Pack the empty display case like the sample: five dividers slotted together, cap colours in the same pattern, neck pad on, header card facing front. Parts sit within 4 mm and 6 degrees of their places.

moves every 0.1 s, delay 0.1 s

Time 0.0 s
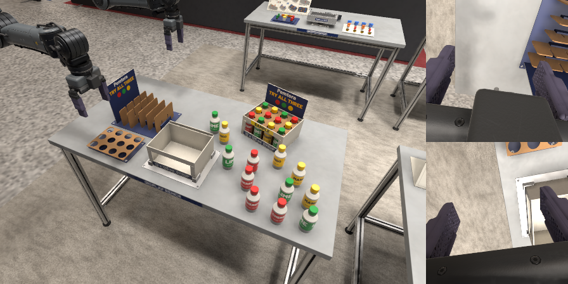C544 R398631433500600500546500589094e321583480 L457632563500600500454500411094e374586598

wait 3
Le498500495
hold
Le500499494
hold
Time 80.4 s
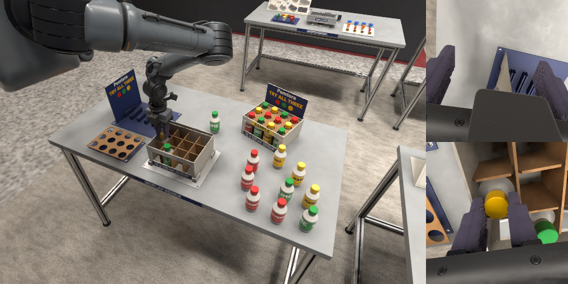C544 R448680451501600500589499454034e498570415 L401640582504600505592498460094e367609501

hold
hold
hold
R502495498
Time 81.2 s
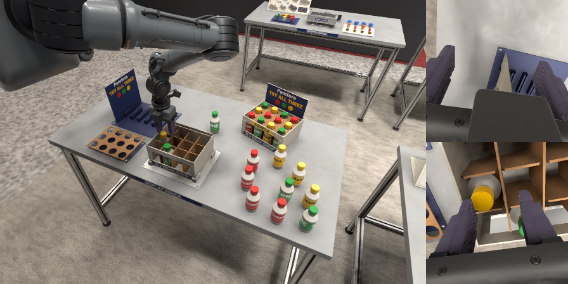C544 R456674447501600500589499454050e504563408 L401640582504600505592498460094e367608501

R547493475e522483456
R547496475e518484455
R547498475
R548500475e511492451
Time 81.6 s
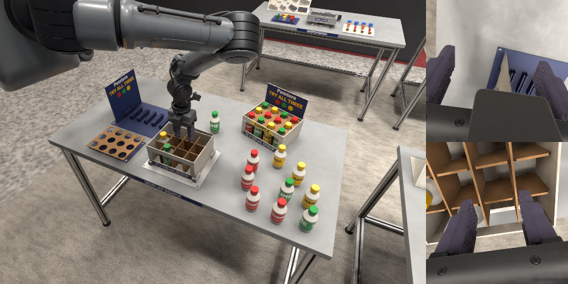C544 R476671434501600500589499454050e511556388 L401640582504600505592498460094e367608501

R548500475e507497449
R547500474e504494455
R548500475e502490462
R548500475500500500500e500490469
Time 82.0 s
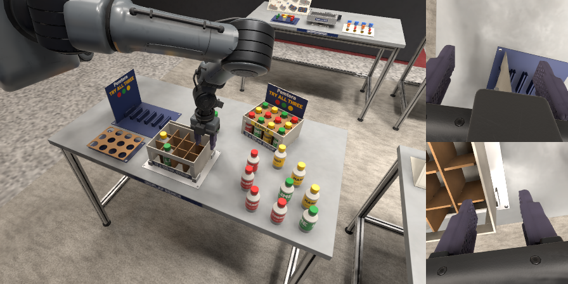C544 R497672422501600500589500454050e512553368 L401640582504600505592498460094e367609501

R547501475e498495470
R547502475e496501470
R547504474
R545507476
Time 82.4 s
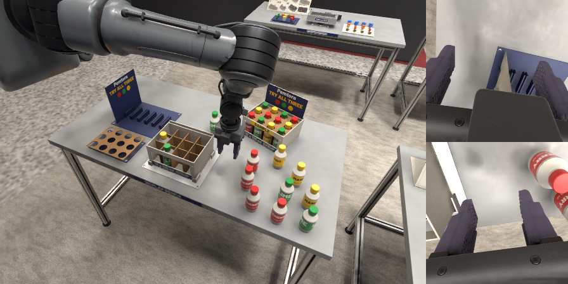C544 R517673410500600500589500454050e511552356 L401640582504600505592498460094e367608501

R540510480500500500500
R530512484
R518514490
R508511496
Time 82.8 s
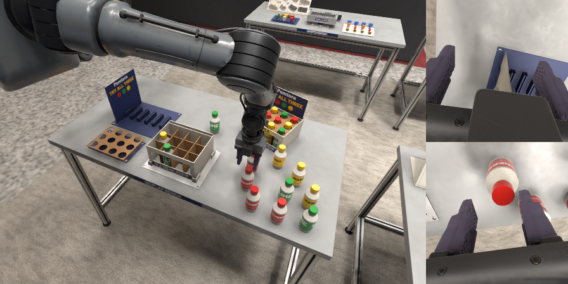C544 R531678402500600500589500454050e510554355 L401640582504600505592498460094e367608501

hold
hold
R500500500
hold
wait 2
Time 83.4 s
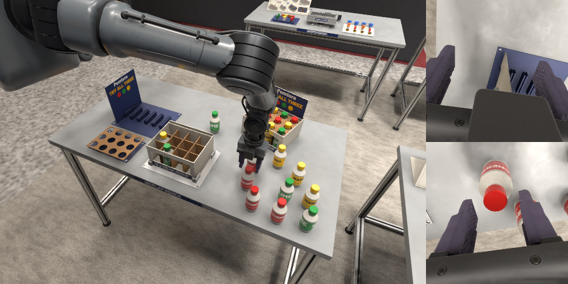C544 R531679402500600500589500454050e510555355 L401640582504600505592498460094e367608501

R500500501
hold
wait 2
R499506501500500500460
R499511502500500500460
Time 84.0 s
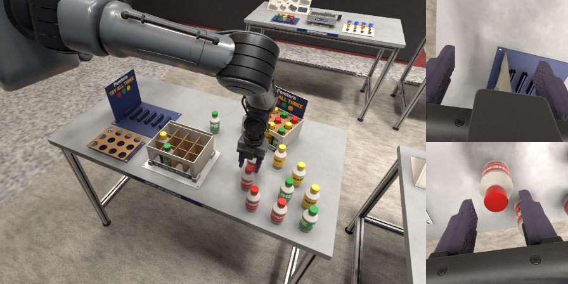C544 R531679402500600500589500454050e510555356 L401640582504600505592498460094e367608501

R500509501500500500460
R501503500500500500460
R500500500500500500471
hold
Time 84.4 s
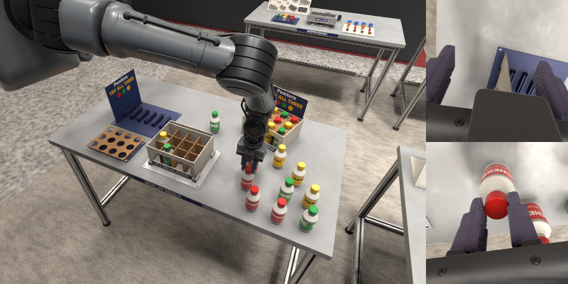C544 R531682403500600500589500454027e510557358 L401640582504600505592498460094e367608501

hold
R500499500
R500498500
R501495500
R501487500
R499478501
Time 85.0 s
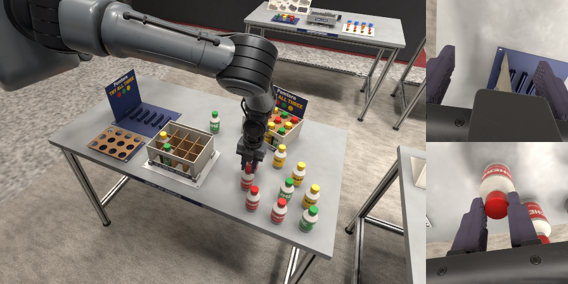C544 R531681403500600500589500454027e510555356 L401640582504600505592498460094e367608501

R496465501
R492455503
R486453505
R478457508e498482487
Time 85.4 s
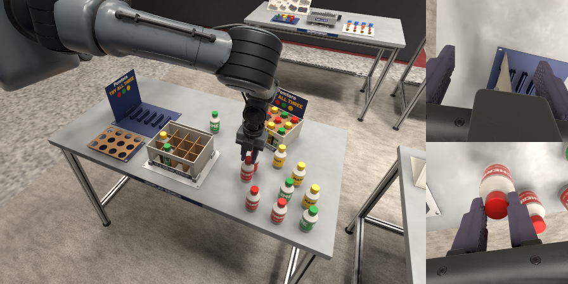C544 R528664404501600500589500454027e509548348 L401640582504600505592498460094e367608501

R468463512e499485493
R461470514e500492499
R456480516
R454488517
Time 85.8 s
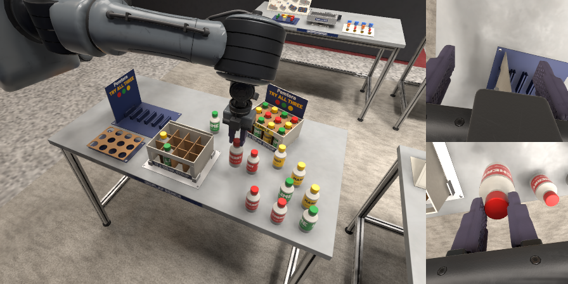C544 R514649410501600500589499454027e509544346 L401640582504600505592498460094e367609501

R452494518
R451498518
R451500518
R451500517
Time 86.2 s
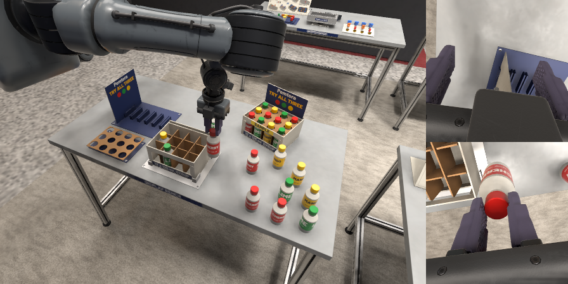C544 R493647418501600500589499454027e512545358 L401640582504600505592498460094e367609501

R451499518e505502543
R451500518
R452500518
R451500517
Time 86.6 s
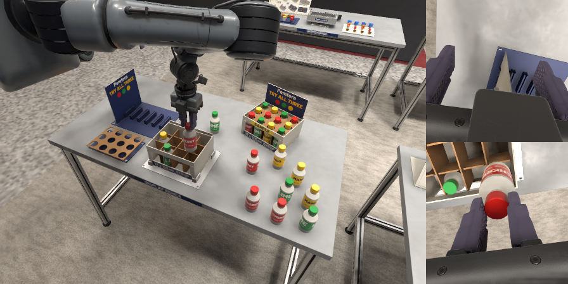C544 R472647427500600500589500454027e513548379 L401640582504600505592498460094e367609501

R452501517
R452503517e485510557
R456505516e481507555
R463507514e479500550
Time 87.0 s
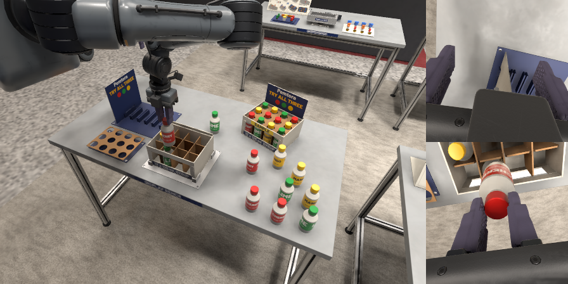C544 R451648436500600500589500454027e508552404 L401640582504600505592498460094e367609501

R475508509e483501534
R486508505e489505518
R494506502e495504507
R498502501
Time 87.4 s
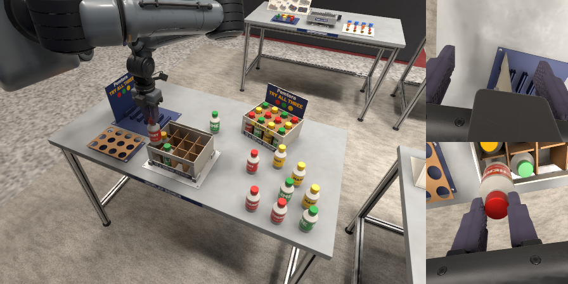C544 R441652439500600500589500454027e503553415 L401640582504600505592498460094e367609501

hold
hold
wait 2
R501500500
R501502500
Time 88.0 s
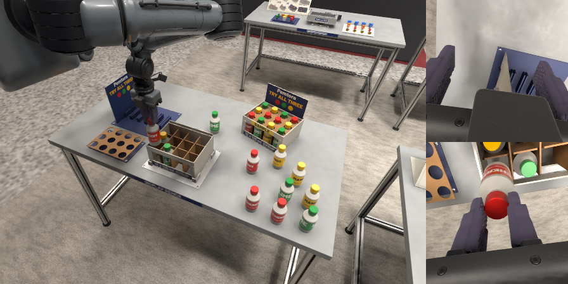C544 R441652440500600500589500454027e503553414 L401640582504600505592498460094e367609501

R501506500
R500508500
R500510499
R500512500
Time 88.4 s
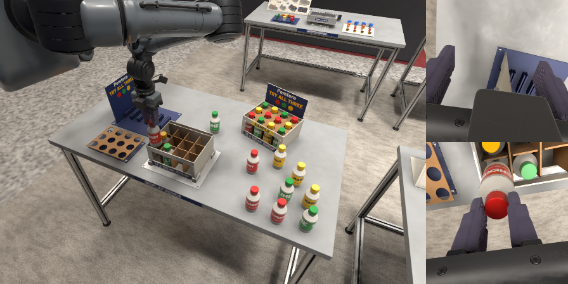C544 R441655440500600500589500454027e503556414 L401640582504600505592498460094e367609501

R500520501
R499528500
R499536499
R500539500501500500500
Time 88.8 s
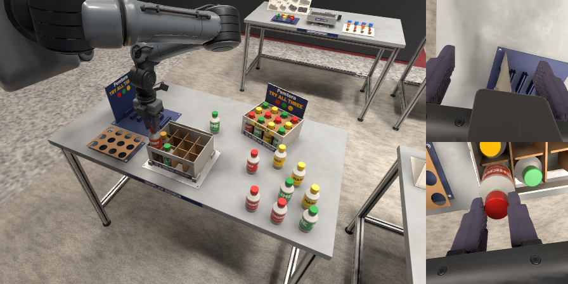C544 R441666440500600500589500454027e501564413 L401640582504600505592498460094e367609501

R501533500
R500524500
R500514500
R500507500
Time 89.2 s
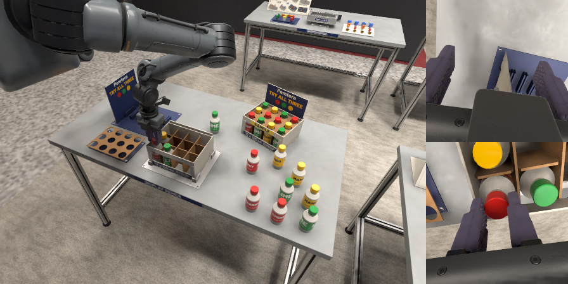C544 R441679440500600500589500454027e499571412 L401640582504600505592498460094e367609501

hold
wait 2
R500500500500500500523
hold
hold
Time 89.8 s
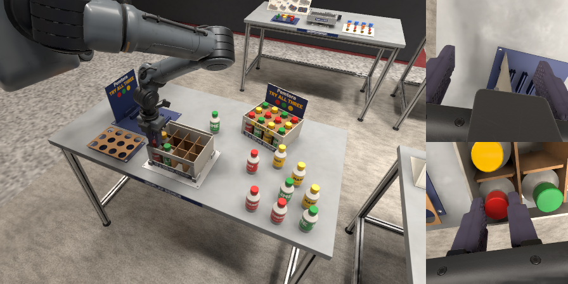C544 R441680440500600501589500454027e499572412 L401640582504600505592498460094e367609501

hold
hold
hold
R502495501
